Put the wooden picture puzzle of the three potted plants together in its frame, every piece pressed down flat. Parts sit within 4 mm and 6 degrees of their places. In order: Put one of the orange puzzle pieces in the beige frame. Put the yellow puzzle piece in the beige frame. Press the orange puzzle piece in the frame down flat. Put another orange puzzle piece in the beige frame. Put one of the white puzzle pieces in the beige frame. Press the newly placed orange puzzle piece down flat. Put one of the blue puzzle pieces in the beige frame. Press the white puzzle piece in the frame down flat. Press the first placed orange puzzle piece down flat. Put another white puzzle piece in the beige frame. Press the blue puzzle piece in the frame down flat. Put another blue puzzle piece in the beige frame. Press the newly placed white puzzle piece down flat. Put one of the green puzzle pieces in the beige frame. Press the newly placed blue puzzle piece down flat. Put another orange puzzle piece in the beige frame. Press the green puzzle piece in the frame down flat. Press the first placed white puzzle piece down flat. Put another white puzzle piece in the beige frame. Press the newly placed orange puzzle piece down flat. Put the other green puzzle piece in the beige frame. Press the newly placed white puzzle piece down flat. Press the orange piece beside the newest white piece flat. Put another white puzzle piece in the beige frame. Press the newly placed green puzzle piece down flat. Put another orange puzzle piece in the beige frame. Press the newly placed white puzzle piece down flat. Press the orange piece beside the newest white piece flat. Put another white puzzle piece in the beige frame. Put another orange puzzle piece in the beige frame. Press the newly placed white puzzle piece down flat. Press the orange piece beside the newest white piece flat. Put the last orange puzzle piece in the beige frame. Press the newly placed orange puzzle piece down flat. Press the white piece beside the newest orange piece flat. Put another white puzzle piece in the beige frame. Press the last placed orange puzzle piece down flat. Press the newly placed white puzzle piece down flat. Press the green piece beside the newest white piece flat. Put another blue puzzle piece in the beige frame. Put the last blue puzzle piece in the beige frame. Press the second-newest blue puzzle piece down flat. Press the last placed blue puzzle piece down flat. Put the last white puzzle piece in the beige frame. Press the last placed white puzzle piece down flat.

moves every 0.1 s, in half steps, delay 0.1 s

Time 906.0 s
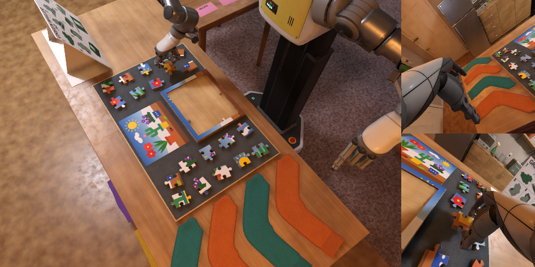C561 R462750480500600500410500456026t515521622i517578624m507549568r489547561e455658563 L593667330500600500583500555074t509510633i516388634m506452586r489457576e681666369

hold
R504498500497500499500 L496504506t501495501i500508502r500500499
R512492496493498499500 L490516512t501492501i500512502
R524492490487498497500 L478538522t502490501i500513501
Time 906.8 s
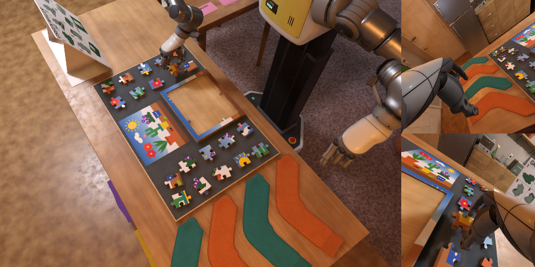C561 R469749475502600491411498455026t515521622i517578624m507549568r488547561e455661562 L586679335501600500583499555049t511495634i516408634m506453580r490457571e682669370

R549500460497496499500 L450586543499502503500t503491491i500504495
R541500461 L456576538t501496495i500503496e495490494
R543498461500496500500e494524438 L452578533t501497496e495446485
R552498456e495526428 L443592529501502502500t500497500i500502500e475450468
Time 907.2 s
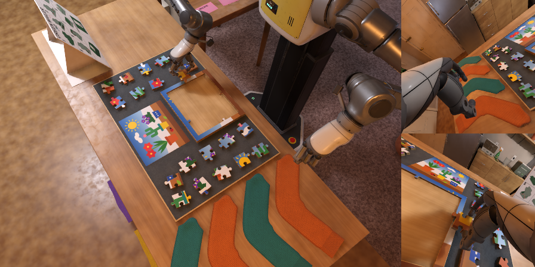C561 R479749467504599489412498453026t515521622i517578624m507549568r488547561e453668552 L575697343501600500584500554033t514484625i517416625m506453580r490457571e681671370

R560500454500496500500e500532420 L435602530t500492500i501509498m500500498r500500498e453496461
R564500454500496500500 L432604534t500500499i500500499m501500500r499500500e442556464
R568500457500496500500 L434604547t500501498i499497500m500500501r500500501
R571498462500496500500 L437604558499502503500t500502498i499495501m500500501
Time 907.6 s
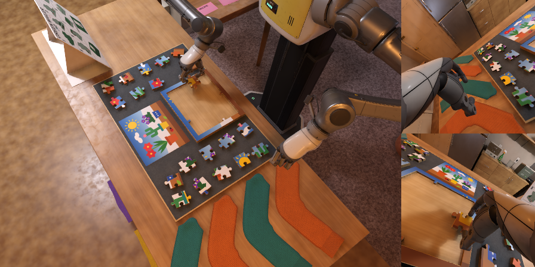C561 R491749457504599489413498450026t515521622i517578624m507549568r488547561e453674536 L562717349501600500584499554025t515479624i517422622m507453579r489457570e673669363

R572498466500496500500 L442604572
R571498471498496501500 L446602576499502503500
R564500477497496499500 L452594569499502503500
R553500480499496498500 L459576552
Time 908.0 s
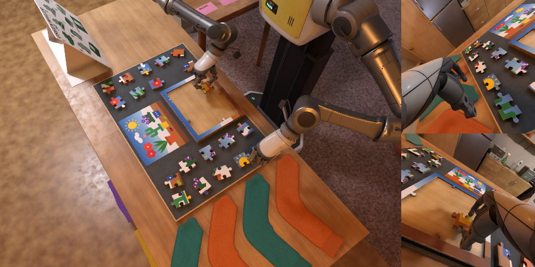C561 R505749449504599489415498448026t515521622i517578624m507549568r488547561e457682520 L550739362500600500585500553030t514481622i516417623m507453580r490457571e660695364

R537502484e512500449 L468554534
R523504488500498500500e507488456 L479534521
R513506494e504488471 L490522512
R504508500 L496514506
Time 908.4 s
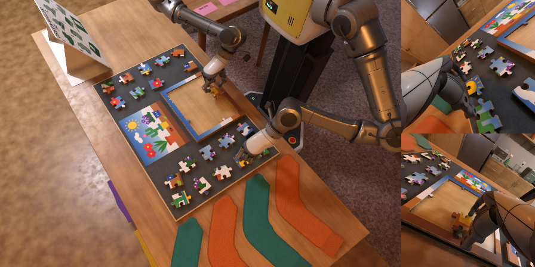C561 R513750446505599488416498446026t515521622i517578624m507549568r488547561e460684509 L543752370500600500585500552030t514481622i516417623m507453580r490457571e653709369

R501506502 L499510503
hold
hold
hold
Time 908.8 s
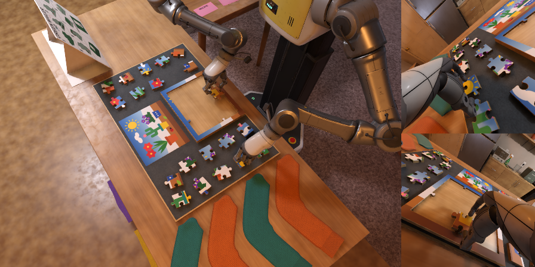C561 R514751445505599488416498446026t515521622i517578624m507549568r488547561e460684508 L543754370500600500585500552030t514481622i516417623m507453580r490457571e652711370

hold
hold
L502496504
L503494505
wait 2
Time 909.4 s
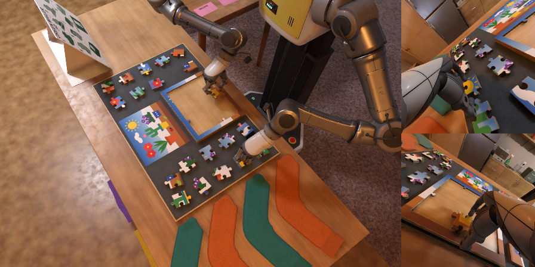C561 R514751445505599488416498446026t515521622i517578624m507549568r488547561e460684508 L543754370500600500585500552030t514481622i516417623m507453580r490457571e652711370

hold
L499502503
L498506501498502501500
L498508501
L501508502
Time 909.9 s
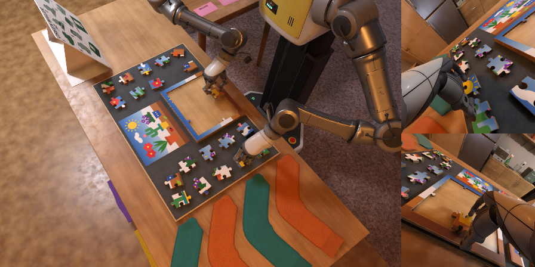C561 R514751445505599488416498446026t515521622i517578624m507549568r488547561e460684508 L543754370499600499585501552030t514481622i516417623m507453580r490457571e652711370

L501506502
L501504502
L499502503
L500502504
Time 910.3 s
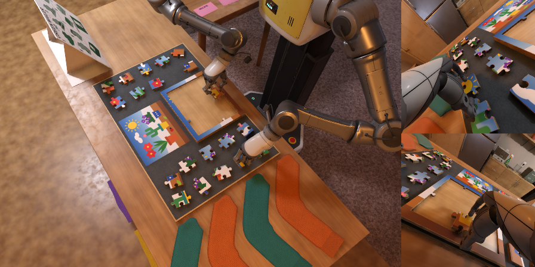C561 R514751445505599488416498446026t515521622i517578624m507549568r488547561e460684508 L543756370499600499586501552030t514481622i516417623m507453580r490457571e653712371

L502502504
L501504502
L501504502
hold
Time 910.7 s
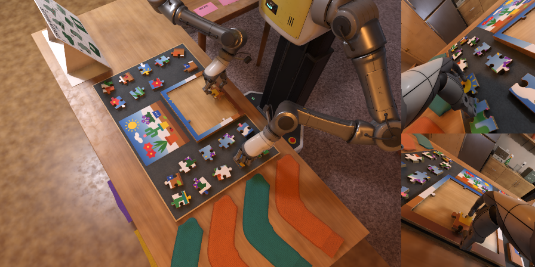C561 R514751445505599488416498446026t515521622i517578624m507549568r488547561e460684508 L543757370499600499586501552030t514481622i516417623m507453580r490457571e653712371

L501502502
L501504502
L501498502
hold
hold
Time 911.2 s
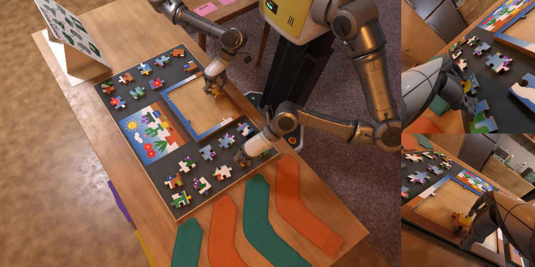C561 R514751445505599488416498446026t515521622i517578624m507549568r488547561e460684508 L543757370499600499586501552030t515481622i516417623m507453580r490457571e653713372

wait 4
L502500504t500501500
hold
hold
L499500503i500501500
hold
Lt499502502i500499502
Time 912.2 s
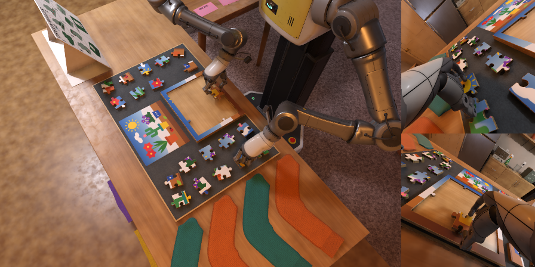C561 R514751445505599488416498446026t515521622i517578624m507549568r488547561e460684508 L543757370499600499586501552031t514482622i516417623m507453580r490457571e653713372

R501500502 L501494502t499502503i500497504
R502502504499502498500 L500490500t499503503i500496504
R502506504 L488490490t499504503i500496503
R501510502 L478490482t500501501i500497501
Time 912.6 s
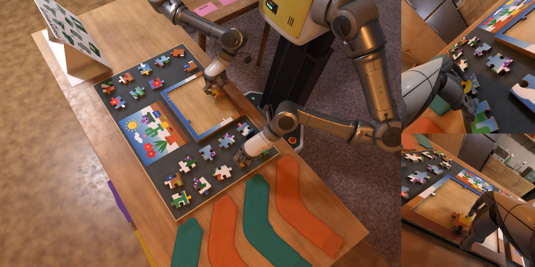C561 R514752445505599488415498447026t515521622i517578624m507549568r488547561e460684508 L543756370499600499586501552035t514484625i516414627m507453580r490457571e653712371

R501514502 L477492480t500499500i500500499
R499514503 L484498486
L492504493i500501499
L497510499
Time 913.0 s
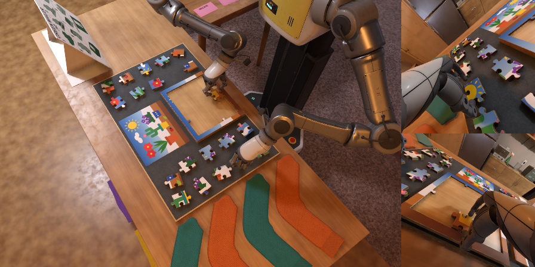C561 R514754445506599488415498447026t515521622i517578624m507549568r488547561e461686509 L538756366499600499586501552035t514484626i516414627m507453580r490457571e649712369

R502498504 L501512502
L502510504
hold
L499500503
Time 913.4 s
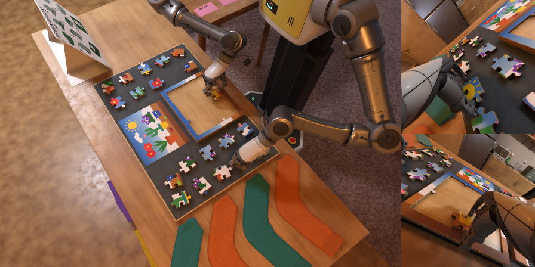C561 R514754445505599488415498447026t515521622i517578624m507549568r488547561e461686509 L538758366499600499586501552034t514484625i516414627m507453580r490457571e649713370

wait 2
Rt502510498i501490497 Lt500499499i500502498
Rt501503499i500497499 Lt501496497i500505497
Rt500499500i500501500 Lt501493497i500505498
Lt500497498i500504499
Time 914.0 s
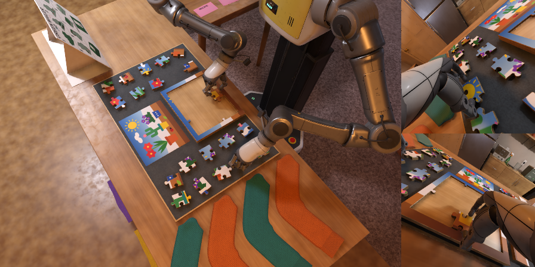C561 R514754445506599488415498447026t515521622i517578624m507549568r488547561e461686509 L538758366499600499586501552030t514481623i516418624m507453580r490457571e648713370

Rt500498500i500501500 Li500504499
Rt499497502i499505500m500499504r500499503 Lt499502502
Rt500498501m500498507r501497507 Lt500498502i501505499m500500498r500500498
Rt500500499m500498508r501497507 Lm500500497r500500497
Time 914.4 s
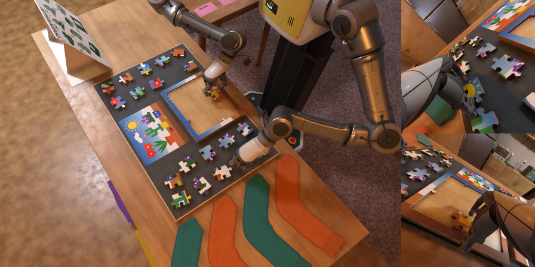C561 R514754445506599488415498447030t514518623i516581624m507548570r489546562e461686509 L538758366499600499586501552028t514481623i517422623m507453580r490457571e648713370

Rm500500507r500499506 Lt500495498m500500496r500500497
R504492503m500501505r500500504 L502498504t500496498i500504499m500500497r500500497
R511486504503500501500 L502494504m500500498r500499498
R526488507513500507500e515490445 L501484502t501495498i501506499
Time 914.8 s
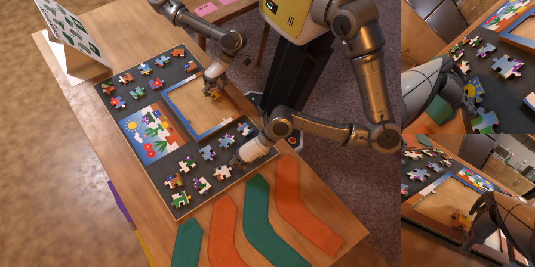C561 R514754445505599488415498447030t515519622i516583624m507547579r489544570e461686509 L538758366499600499586501552026t515479623i517422623m507453576r490457567e648713370

R538496510521502512500m500500501e528484410 L501472502m500500499r500499499
R532502506519502511500e527484419 L501462502
R518508504e515486454 L501458502t501493499i501508498m500500498r500500498
R505510506e505486479 L500470504
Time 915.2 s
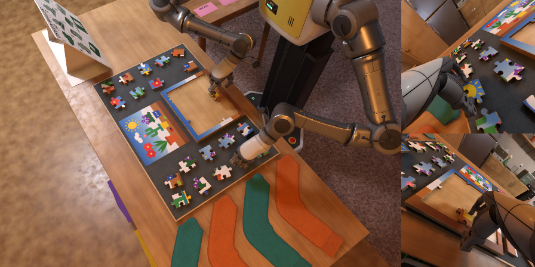C561 R520753447499600499415499448030t514519622i516583624m507547580r489544571e465684495 L538753365499600499586501552026t515479622i517422624m507453574r490455566e648711368

R499508507e501484488 Lt501491499i501510498m500499497r499499498
R500504504e501490493 L499496503t501490498i501510497r499499498
Lt501489498i501511497m500500498
Lt501488498i502512496m500500498r500500498
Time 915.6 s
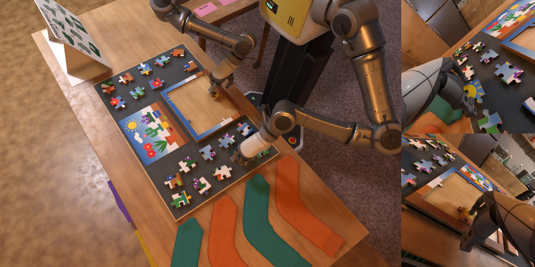C561 R520754447499600499415499448030t514519622i516583623m507547580r489544571e466681492 L538750366499600499586501552026t515480622i517423624m507452571r489454563e648710367

Ri500499500 Lt501487497i502513495r500499498
R501502502
R501494502e497488495 Lt501487497m500499498r500499499
R499486503i500500501e496472488
R487480504e487450491
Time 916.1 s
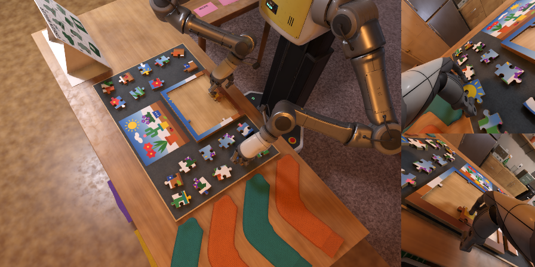C561 R520754447499600499415499448030t514519622i516582623m507547580r489544571e466680492 L538750366499600499586501552026t515480622i517423624m507452569r489453561e648710367

R469480509e481432498 L500496504503500501500
R442486513e467422523 L491492513512500505500
R420492518 L479488526521498512500
R401496521500498500500 L461490547527498518500
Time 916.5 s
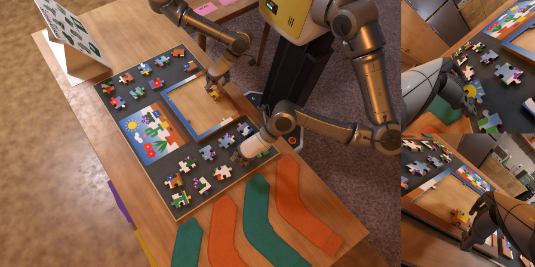C561 R514751448499600499415499448030t514519622i516583624m507547580r489544571e462668492 L537750366498600502586501552027t515480622i517423624m507451568r489453561e648710367

R393498523 L444496566527498518500
R386498523 L429498582522498513500
R386498523 L422500590516496510500
R386498523500498500500 L420498594508496507500
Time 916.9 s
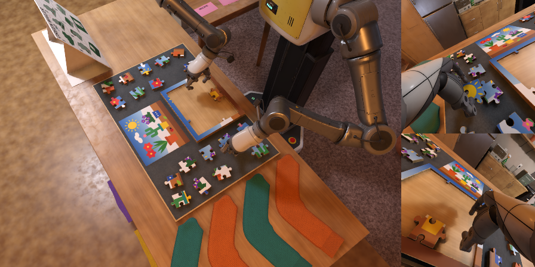C561 R493751452499600500415499447030t514519622i516583624m507547580r489544571e454657509 L526749379487597520585500553027t515480622i517423624m507451568r489453561e641718371

R388498523e486466592 L419498597e394556538
R388496523e490472588 L419498597501498502500e386546540
R388498523e496474576 L417498598500496500500e384540545
R388498523498498501500e499474561 L419498597
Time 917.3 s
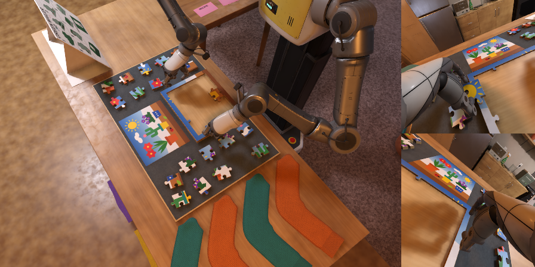C561 R470751456499600500416500446030t514519622i516583624m507547580r489544571e451649528 L509749398484596524583501555027t515480622i517423624m507451568r489453561e620730379

R388498523e501474551 L419498597500498500500
R388496523 L419498597500498500500
R390496522 L418496595501496502500
R390498522498498501500 L420498594
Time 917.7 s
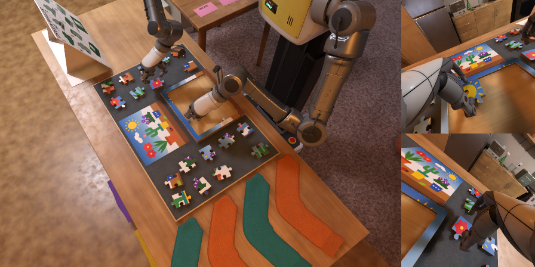C561 R446751460499600500417499445030t514519622i516583624m507547580r489544571e451643539 L492749418484596523582500557027t515480622i517423624m507451568r489453561e598735390

R394498520 L425498591499498503500e403498557
R410500516 L437498579498498501500e412480526
R430504513 L450498561e423468498
R454510507 L467500537501498502500e447468488
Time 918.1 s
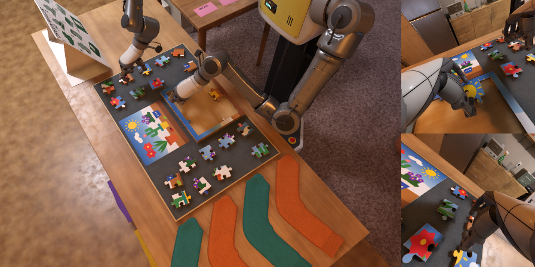C561 R424751464500600499417499444030t514519622i516583624m507547580r489544571e451641543 L476749436483596522581501559027t515480622i517423624m507451568r489453561e578735401

R475514504 L483504520e470480490
R492516502 L496508509e488490495
R501512502 L501508502
R502504499 L503504501
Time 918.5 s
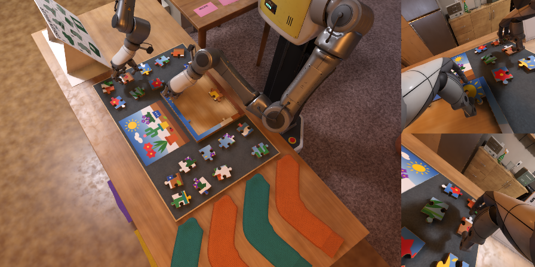C561 R417754466499600499417499444030t514519622i516583624m507547580r489544571e451643541 L471750442482596522580501559027t515480622i517423624m507451568r489453561e571731399

R502500499
hold
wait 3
R506496499 L505498497
hold
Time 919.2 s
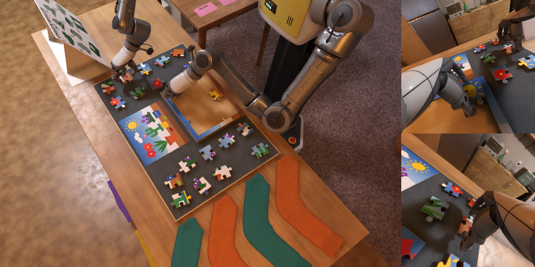C561 R417755465499600499417499444030t514519622i516583624m507547580r489544571e451644541 L471751442482596523581501559027t515480622i517423624m507451568r489453561e571731399

hold
L504498498
hold
hold
R504504500 L503500501
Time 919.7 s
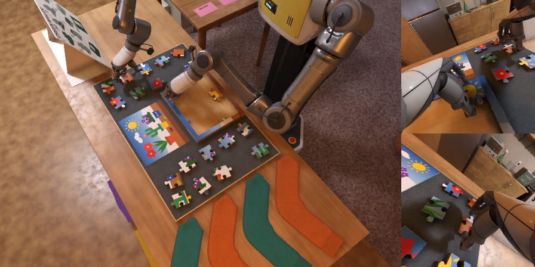C561 R417755465499600499417499444030t514519622i516583624m507547580r489544571e451644541 L471751441482596523580501559027t515480622i517423624m507451568r489453561e572731399

R504512500502502499500 L501502502502500499500
R503514501 L501508502
R503512501 L502510499
R504506500 L504512498
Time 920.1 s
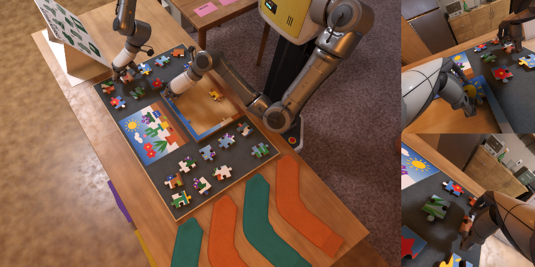C561 R417757465500600500417500445030t514519622i516583624m507547580r489544571e451645540 L471752442483596523581500559027t515480622i517423624m507451568r489453561e572731399

L504510498
L504506500
hold
hold
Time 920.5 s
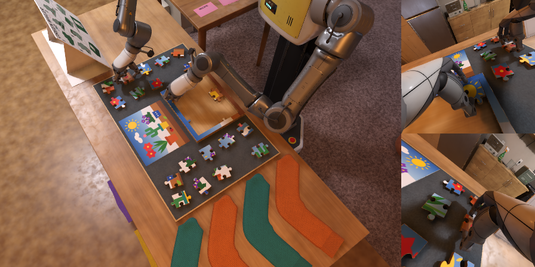C561 R418758466500600500417500445030t514519622i516583624m507547580r489544571e451646540 L471754442483596523581500559027t515480622i517423624m507451568r489453561e573732400

L502498499
Rt500502500i500499499 Lt502490498i502510497
Rt501505501i501495500 Lt500497499i500504499
Rt501505500 Lt500501500i500499500
Rt500503500i500495500
Ri500497499m500500499 Lt500501500i500498500
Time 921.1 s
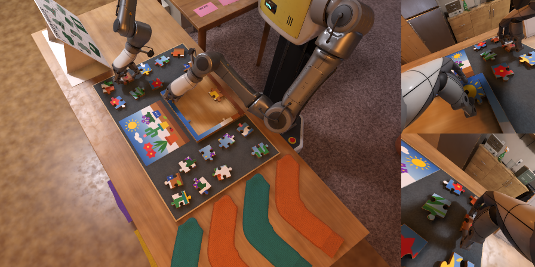C561 R418758465500600500417500445026t515522622i517580624m507547580r489544571e451646540 L471754442483596523581500559027t515480622i517423624m507451568r489453561e573732400

Ri501496498m500500497r500500498 Lt499503502i499495500m500501504r500501503
Rt500505499i501494499m500500496r500500497 Lt499502501m500502507r500501505
Rt500506499r500500497 Lt500501500i500497499m500502508r500501506
Rt500507499i500494499m500500497r500501497 Lt500499498m500500506r500501505
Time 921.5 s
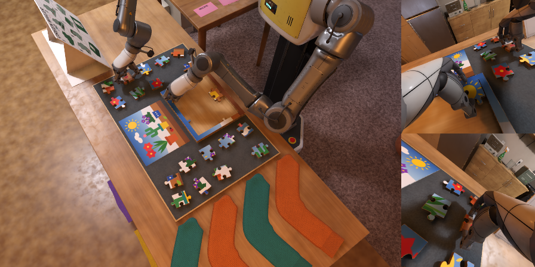C561 R418758465500600500417500445026t515521622i517578623m507547577r489544569e451646540 L471754442483596523581500559031t514482624i516418624m507452572r489454564e573732400

R503496501t501508499i501493498m500500497 L504492503t500499499m500500505r500502504
R503494501t501509498i501492497m500500497r500501497 L508488507494500496500r501502504
R502486499t501510498i502491497m500500497 L513488522472502480500
R504476498 L518494536453502468500r500500501e413464537
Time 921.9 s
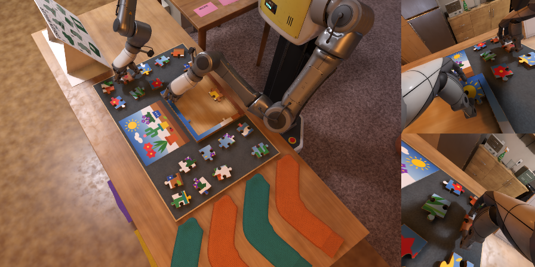C561 R418758466500600500417499445025t515521623i517578624m507547573r489545565e451645540 L472753442483596522580500559030t514481622i517417623m507453579r489456570e572732400

R503466501t501511498i502489497m500501498r500501498 L515498530462502472500
R504464503t501512497i501488496m500501498r500501498 L510506515
R504474498t501513497i501487496m500501498r500501498 L506508504
L506508499
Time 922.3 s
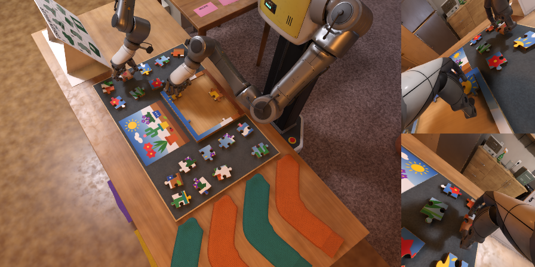C561 R417752466499600499417499445026t515522622i518578624m507548571r489546563e451641542 L474753447499600500581501558030t514481622i517417623m507453580r489457571e561727406

hold
R503498501t501513497m500500498r500500498
hold
Li499500501
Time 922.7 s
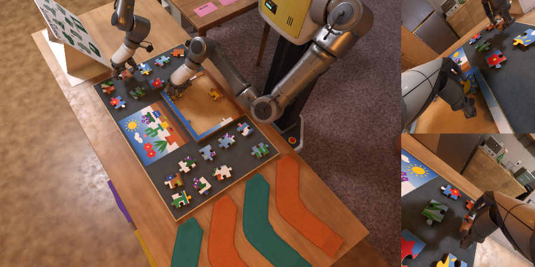C561 R418751465500600500417500445026t515522622i517578624m507549569r489546561e451641542 L475754447500600500581501558030t514481622i517418623m507453580r489457571e561728406

hold
L502492499
L503484496
L502478486
